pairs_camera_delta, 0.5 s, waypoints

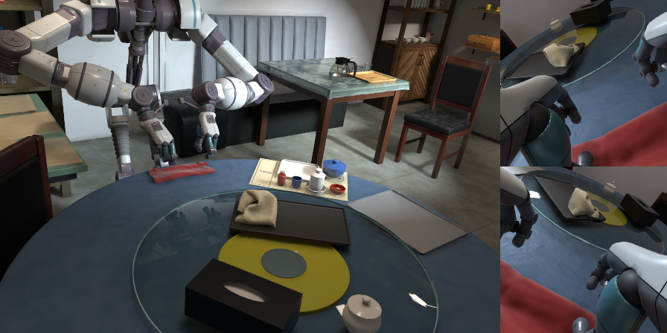R -319 -19 1648, 2 87 50, 58 40 -71, 30, tips 24 23 134, 24 94 137, 8 54 93. L -187 -47 1725, -20 92 34, -52 -40 76, 31, tips 24 -23 135, 24 -94 138, 8 -54 93. Base. Camera 794, 9 -90 -43

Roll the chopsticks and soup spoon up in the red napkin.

R: position x=+3 y=+5 z=+2 rotation rx=+0.1 ry=+0.8 rz=-0.4 grip=+1 thumb thumb_x=+0 thumb_y=+0 thumb_z=+0 index index_x=+0 index_y=+0 index_z=+0 middle middle_x=+0 middle_y=+1 middle_z=+0 | L: position x=-2 y=+7 z=-2 rotation rx=-0.7 ry=-0.8 rz=+0.3 grip=-1 thumb thumb_x=+1 thumb_y=+0 thumb_z=+0 index index_x=+0 index_y=+1 index_z=-2 middle middle_x=+0 middle_y=+0 middle_z=+0 | base forward=+0 left=+0 turn_left=+0.0
